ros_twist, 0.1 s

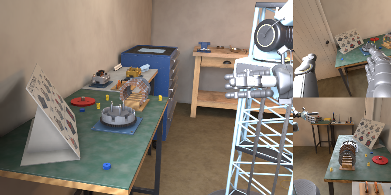R 538 43 1151, 50 -86 -14, -84 -44 -31, 152, tips 0 -92 176, 30 90 178, 0 90 178, -30 90 178. Base. Camera 1313 369 1353, -72 -62 -30, -66 75 3

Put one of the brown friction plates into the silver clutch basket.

twist: {linear: {x: 0.000, y: 0.000, z: 0.000}, angular: {x: 0.00, y: 0.00, z: 0.00}}
gripper: {position: 0.152}
thumb: {thumb_x: 0.000, thumb_y: 0.000, thumb_z: 0.000}
index: {index_x: 0.000, index_y: 0.000, index_z: 0.000}
middle: {middle_x: 0.000, middle_y: 0.000, middle_z: 0.000}
ring: {ring_x: 0.000, ring_y: 0.000, ring_z: 0.000}
cmd_vel: {linear: {x: 0.000, y: 0.000}, angular: {z: -0.60}}
